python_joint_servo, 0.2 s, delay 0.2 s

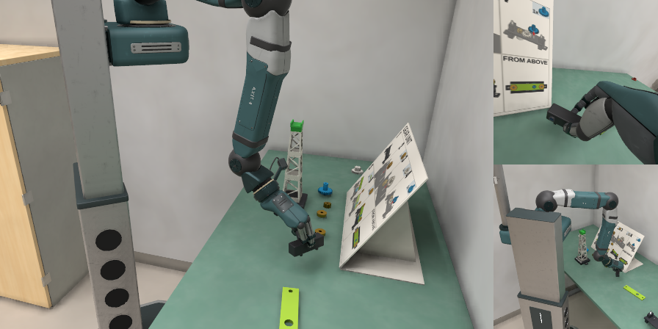R joints 58 90 104 -60 33, 322 -367 835, 40 -2 -91, 10 -99 7, 10, tips 15 29 124, 16 63 125, 7 44 63. Torso joints 917. Base. Camera -127 -1017 1355, 38 84 -39, 91 -41 2
arm.servo_j([1.019, 1.564, 1.809, -1.042, 0.581])
arm.gripper.move(0.010)
arm.move_thumb(0.015, 0.029, 0.124)
arm.move_index(0.016, 0.063, 0.125)
arm.move_middle(0.007, 0.044, 0.063)
torso.move(0.917)
base.move(0.000, 0.000, 0.000)

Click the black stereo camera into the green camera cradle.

arm.servo_j([0.886, 1.436, 2.053, -1.344, 0.584])
arm.gripper.move(0.000)
arm.move_thumb(0.017, 0.048, 0.118)
arm.move_index(0.019, 0.044, 0.118)
arm.move_middle(0.007, 0.045, 0.063)
base.move(0.000, 0.000, 0.001)
